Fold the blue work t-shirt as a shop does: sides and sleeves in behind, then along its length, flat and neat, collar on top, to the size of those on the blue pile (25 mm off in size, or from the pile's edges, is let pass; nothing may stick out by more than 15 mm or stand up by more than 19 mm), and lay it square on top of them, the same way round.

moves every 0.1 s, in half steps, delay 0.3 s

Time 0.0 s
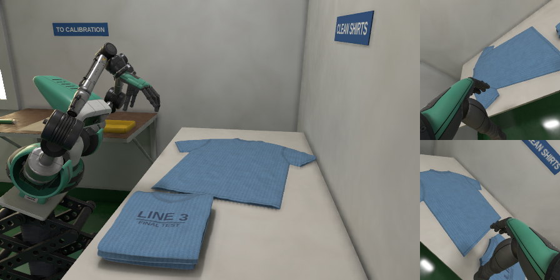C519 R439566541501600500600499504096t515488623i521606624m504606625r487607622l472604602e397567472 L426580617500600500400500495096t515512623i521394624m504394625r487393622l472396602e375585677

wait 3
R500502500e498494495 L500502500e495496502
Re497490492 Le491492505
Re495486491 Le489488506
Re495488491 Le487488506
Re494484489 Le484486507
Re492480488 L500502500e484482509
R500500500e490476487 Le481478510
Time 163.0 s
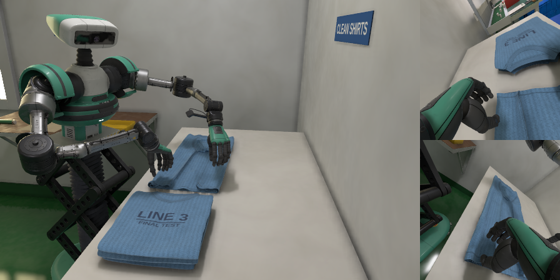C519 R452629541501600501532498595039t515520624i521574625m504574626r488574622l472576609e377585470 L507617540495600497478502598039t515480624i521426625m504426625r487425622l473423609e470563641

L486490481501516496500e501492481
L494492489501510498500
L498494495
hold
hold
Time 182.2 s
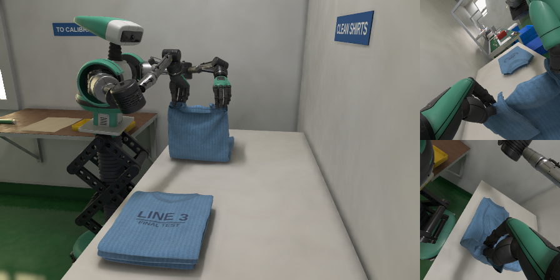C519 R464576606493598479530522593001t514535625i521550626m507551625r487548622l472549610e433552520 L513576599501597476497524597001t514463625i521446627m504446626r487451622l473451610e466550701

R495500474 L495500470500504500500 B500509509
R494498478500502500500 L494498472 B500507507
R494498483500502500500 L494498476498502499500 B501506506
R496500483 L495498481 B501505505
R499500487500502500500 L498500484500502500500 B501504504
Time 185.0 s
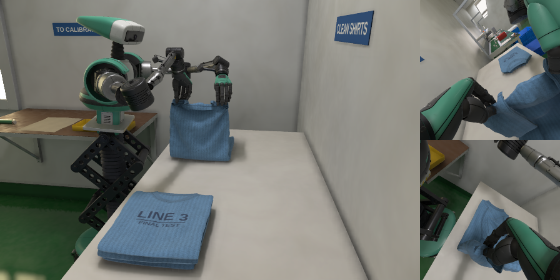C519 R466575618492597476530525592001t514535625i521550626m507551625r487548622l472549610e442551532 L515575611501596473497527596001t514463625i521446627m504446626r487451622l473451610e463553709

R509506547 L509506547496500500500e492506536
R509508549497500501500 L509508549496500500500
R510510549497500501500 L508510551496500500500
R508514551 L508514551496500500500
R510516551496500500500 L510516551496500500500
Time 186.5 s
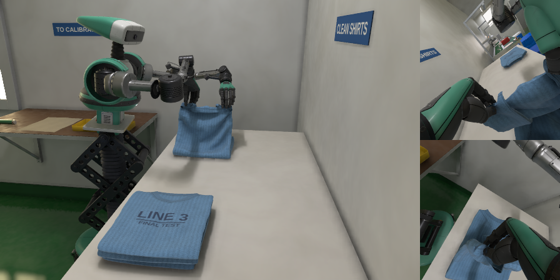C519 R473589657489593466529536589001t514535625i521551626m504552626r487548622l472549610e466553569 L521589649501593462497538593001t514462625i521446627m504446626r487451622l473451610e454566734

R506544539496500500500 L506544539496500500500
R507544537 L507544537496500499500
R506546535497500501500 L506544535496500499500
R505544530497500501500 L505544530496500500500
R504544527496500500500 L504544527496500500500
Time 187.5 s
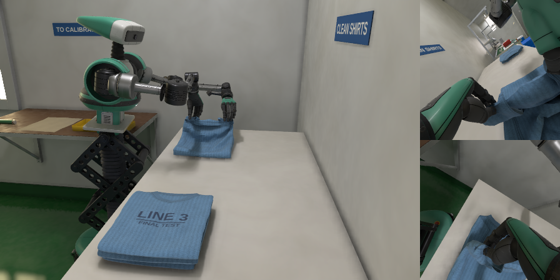C519 R477612675487591460529542586001t514536625i521551626m504552626r487548622l472549610e467562589 L525612668501589455497545589001t514462625i521446627m504446627r487451622l473451610e448576736

R500538515498500499500 L501538513
R502536512498500499500 L502538512498500499500
R503532510497500501500 L503532510496500499500
R501532507497500501500e498506516 L501530509
R499528508 L501528509
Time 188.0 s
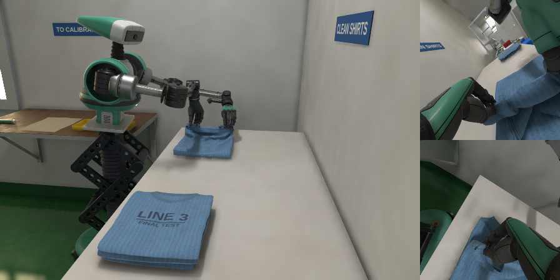C519 R477623679486590458528545585001t514536625i521551626m504552626r487548622l472549610e466566595 L525623672501588453497547588001t514462625i521446627m504446627r487451622l473451610e448580734

R500524506498500499500 L500524506498500499500
R500524504 L500522504
R501520503 L501520503
R499512502
L500504500
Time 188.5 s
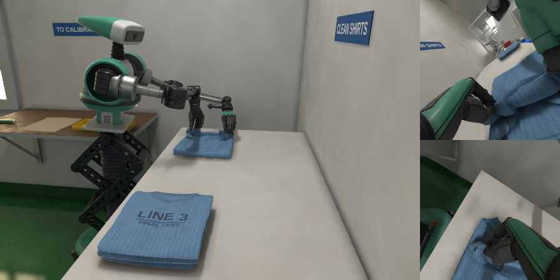C519 R478630681485589456528546584001t514536625i521551626m504552626r487548622l472549610e465568598 L526630673502587451498550587001t514462625i521446627m504446627r487451622l473451610e448583731

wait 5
R501498498
hold
hold
R500500500
L501500498497500501500
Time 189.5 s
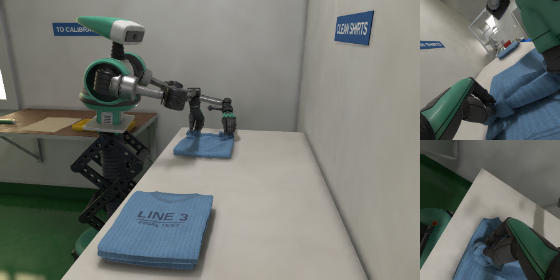C519 R478632681486589456528546584001t514536625i521551626m504552626r487548622l472549610e465569599 L526632674502587451498549587001t514462625i521446627m504446627r487451622l473451610e448583730

hold
L500498500500500500500
hold
hold
hold
hold
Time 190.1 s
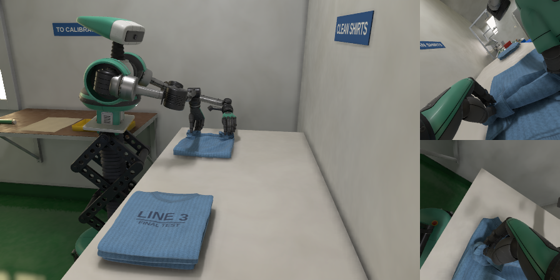C519 R478632681486589456528546584001t514536625i521551626m504552626r487548622l472549610e465569599 L526632674501587450498550587001t514462625i521446627m504446627r487451622l473451610e449583730

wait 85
R499498502495500502500 L500500500496498500500
R500498504492500503500 L499500502492498499500
R500500504488500504500 L500500506489496500500
R501500507485502505500 L501496507486496499500
R501498507484502507500 L500498506483496500500
R501498507484502507500 L500498506483494500500
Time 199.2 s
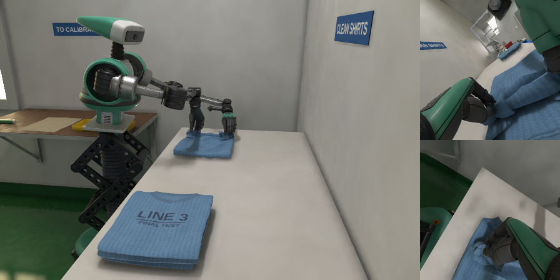C519 R478632681484587453527550582001t514536625i522551626m504552626r487548622l472549610e464568602 L526632674502585447497553585001t514462625i521446627m504446627r487451622l473451610e448585730

R500498504483502504500 L500498506485494500500
R500498504485502505500 L500498506486496499500
R500498504488502504500 L499500504487496499500
R500498504490502503500 L499498502489498500500
R499498504495500502500
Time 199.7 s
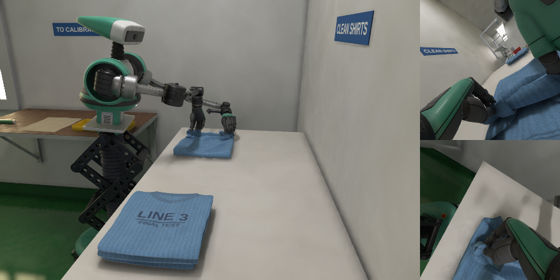C519 R478631682479578441526563573001t514536625i522551626m504552626r487548622l472549610e462567613 L526631675505577436493564576001t514462625i521446627m504446627r487451622l473451610e446588729

hold
hold
hold
hold
Rt505537482 L500500500500498500500
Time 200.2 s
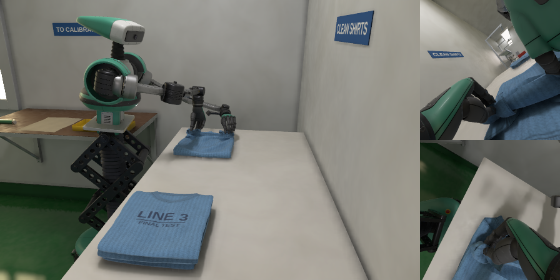C519 R478631683477574437525567570000t514536625i522552626m504552626r487548622l472549610e460567617 L526631675506573432493569572001t514462625i521446627m504446627r487451622l473451610e446588728

R500498500503500499500t504532485i498482492m501491495r500501500l500502500 L501498503503498499500t505467484i498520491m501511494r500499500l499498500
R502498501503500497500t502514494i499497497m500502497r500510501l499509501 L500496504504498500500t503486494i499505497m500500497r500492500l497488501
R501498503503502497500t501494499i500512500m500510498r500515500l499516501 L500496504506500500500t502507499i500490500m500490498r499480502l499482501
R500498504505500498500t501487500i501515499m500515499r500516500l500517500 L500498504506500500500t501514500i500486500m500487499r501486500l500481500
R500496504505500498500t501485501i500516499m500515500r501509499l501511499 L501496507506500500500t501517500i500483499m500487499r502492499l502489499
R501496507505500498500t500491501i500509500m500509501r500508499l501506499 L501496507506500500500t500511500i500491498m500493500r501495498l501494499
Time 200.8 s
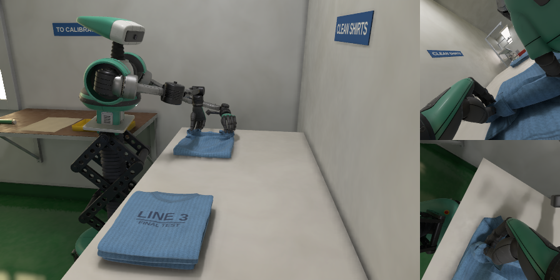C519 R478631683477575438527566571004t514538623i521556626m504557625r487556623l471558610e461567616 L526630676507574434492567574004t514462624i521443627m504441626r486442623l471441610e445588730

R501496507505500498500t500497500i500503500m500502500l501504499 L500496506508500501500t500503500i500498499m500498500
R500498506507500499500i500499500m500499500 L500498506508500501500i500502500
R500498504505500498500t500501500r500501500 L500496506506500500500m500501500
R500498504505500498500i500499500 L500496504504500500500t500499500
R500496504 L500496504504500500500
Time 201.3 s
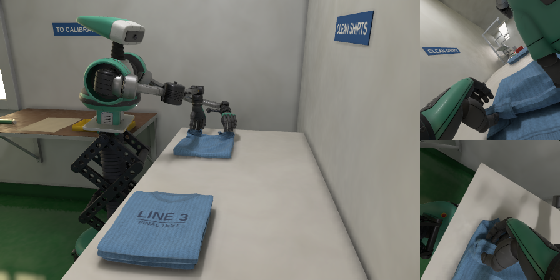C519 R479630685479579442527561574030t515524624i521570625m504569625r487569621l473571609e461567614 L526630678506579439491562578031t515476624i521430625m504430625r487431621l472429610e445587732

R500498504503500499500 L501498503504500500500
L501498503
hold
hold
hold
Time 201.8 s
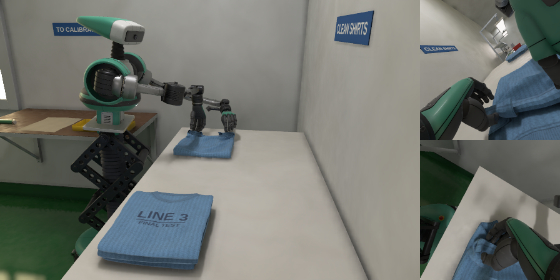C519 R479630686480581445528559576029t515525624i521569625m504569625r487570621l473571609e462567613 L527630679506581442492559581030t515476624i521431625m504431625r487430621l472428610e445586733

R499498497507500499500t500494500i500505500m500505500r500506500l500506500 L498498495506500500500t500506500i500494500m500494500r500494500l500494500e501488509
R499496493512500496500t500489500i500511500m500511500r500511500l500509500 L497496492513502501500t500511500i500488500m500488500r500488500l500488500e501484513
R500494489517500494500t500487500i500513500m500513500r500513500l500511500 L495496491519502501500t500513500i500487500m500487500r500487500l501490500
R498496488520500493500e514500448 L496498490521502502500i500492500m500492500r500492500l501493500
R500496489521502491500 L496496490523502503500l500496500
R499498487523502492500l500503500 L496496490523502503500
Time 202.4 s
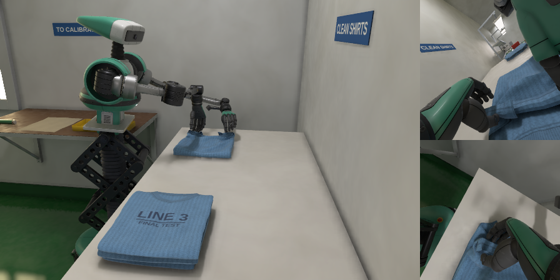C519 R479630686482584449529554579044t515518625i521576626m504577625r487577621l473578609e463568607 L526629679506584446492554584045t515483624i521423626m504422625r487422621l472420610e445583735

R499500487523500492500 L496498488523502501500
R498502488523500492500 L496502488525502501500
R497504490523500492500 L498504488525502501500
R497506490525500493500 L499506491525502501500
R499506493523500492500 L499506491523502501500
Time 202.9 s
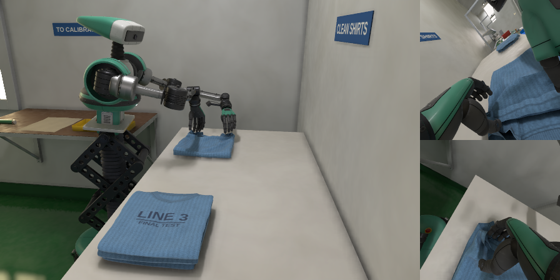C519 R479629683488594467533535588057t515511624i521583625m504583625r487584621l472586609e466569593 L525629677503594465493535593057t515489624i521417626m504417625r487417621l472414610e447579737

R498508495520500493500 L499506493521502502500
R497506497517500494500 L498506495519502501500
R499506497516500493500 L499504497516500502500
R501506498510500496500 L501504498511500500500
R500508500508500497500 L500506500509500499500
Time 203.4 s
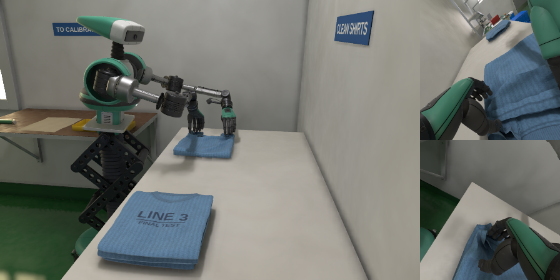C519 R478631682495599487534514593057t515511624i521583625m504583625r487584621l472586609e464574581 L525631675501599486493514599057t515490624i521417626m504417625r487417621l472414610e450575735

R499506504507500499500 L499506504508500501500
R500504506508500497500 L501504507508500501500
R501502509508502497500 L503502510508500501500
R501502509508502497500 L503502510509500499500
R502502512505500498500 L502502512
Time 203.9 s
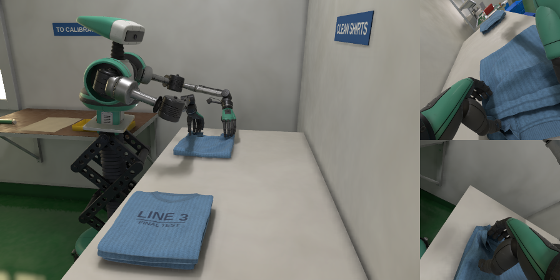C519 R479633683498600496534505594057t515511624i521583625m504583625r487584621l472586609e462576578 L525633676500600496493504600057t515490624i521417626m504417625r487417621l472414610e451574733

R503502514 L501500513
R502500516 L501500518
R501500518 L501500518
R501498518 L501500518
R501498518 L501498518e502492505
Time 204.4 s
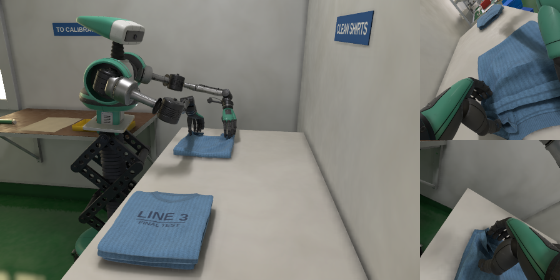C519 R479634686500600500535500594057t515511624i521583625m504583625r487584621l472586609e462578579 L526634679500600500493500600057t515490624i521417626m504417625r487417621l472414610e451573734

R503498519 L503498519
R503498520 L505498519
R503498520e505492519 L503498520
R503498520 L503498520
R503496520 L503496520
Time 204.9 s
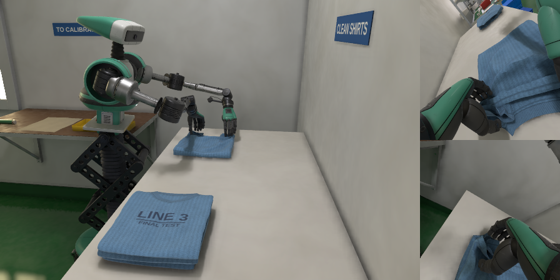C519 R480634691500600500535500594057t515511624i521583625m504583625r487584621l472586609e463578584 L526634684500600500493500600057t515490624i521417626m504417625r487417621l472414610e451572735

R503496520 L504496521
R503496520 L504496521
R503496520 L503496520
R503494520 L503494520
R503492519 L503492520
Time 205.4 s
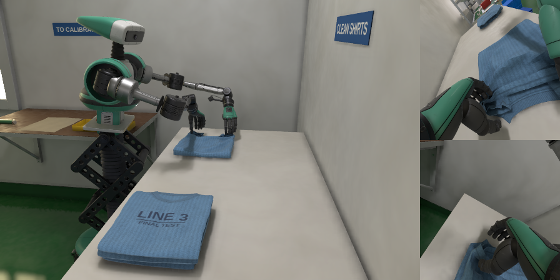C519 R481633696500600500535500594057t515511624i521583625m504583625r487584621l472586609e463577590 L527633690500600500493500600057t515490624i521417626m504417625r487417621l472414610e450572736

R503490519 L503492519
R503490519 L503492519
R501490518 L502490516
R503490514 L502488516
R501486513 L501486513
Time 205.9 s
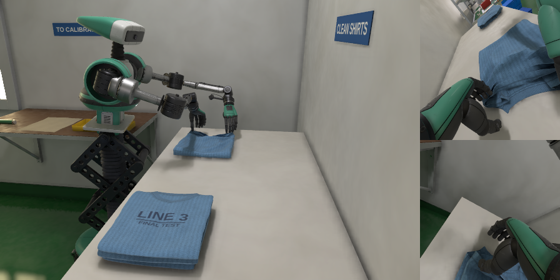C519 R481631702500600500535500594057t515511624i521583625m504583625r487584621l472586609e463576595 L528631695500600500493500600057t515490624i521417626m504417625r487417621l472414610e450571737

R500486511 L502486512
R501486509 L501486507
R501486507 L500486504
R500486504 L500486504
R499486502 L500486504
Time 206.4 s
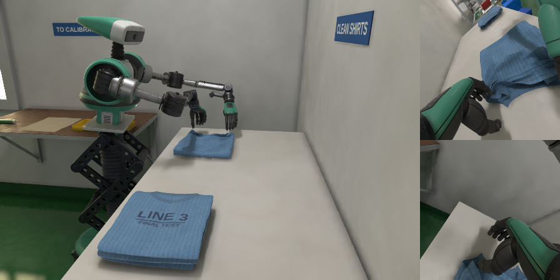C519 R482628705500600500535500594057t515511624i521583625m504583625r487584621l472586609e463575598 L528628698500600500493500600057t515490624i521417626m504417625r487417621l472414610e450570738

R499486502 L499488504
R501488503 L499488502
R499490502 L500490500
R500492500 L500492500
L500494500
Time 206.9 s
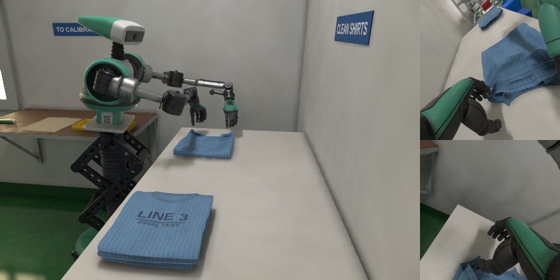C519 R482625706500600500535500594057t515511624i521583625m504583625r487584621l472586609e464574599 L528625699500600500493500600057t515490624i521417626m504417625r487417621l472414610e449568739

hold
hold
hold
R500498494t500505500i500495500m500495500r500495500l500494500 L498498506500496500500t500494500i500505500m500505500r500505500l500503500
R498494488499500502500 L498494510500490500500
